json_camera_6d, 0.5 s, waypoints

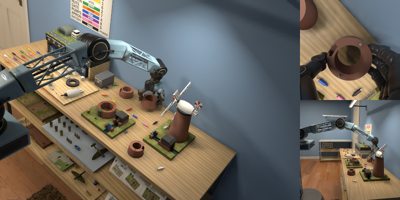R 2 -6 1779, -17 64 75, 99 10 13, 96, tips 0 -62 176, 30 49 178, 0 58 178, -30 50 178. Base. Camera 1106, 18 -79 -58
{"arm": {"position": [0.002, -0.006, 1.779], "rotation": [-0.009, -0.762, 0.648, 0.986, 0.100, 0.132], "gripper": 0.096, "thumb": [0.000, -0.062, 0.176], "index": [0.030, 0.049, 0.178], "middle": [0.000, 0.058, 0.178], "ring": [-0.030, 0.050, 0.178]}, "base": [0.000, 0.000, 0.000]}

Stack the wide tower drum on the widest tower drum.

{"arm": {"position": [-0.085, -0.039, 1.692], "rotation": [-0.519, -0.722, 0.458, 0.808, -0.238, 0.539], "gripper": 0.081, "thumb": [0.000, -0.028, 0.172], "index": [0.030, 0.033, 0.176], "middle": [0.000, 0.034, 0.176], "ring": [-0.030, 0.031, 0.176]}, "base": [0.000, 0.000, 0.000]}
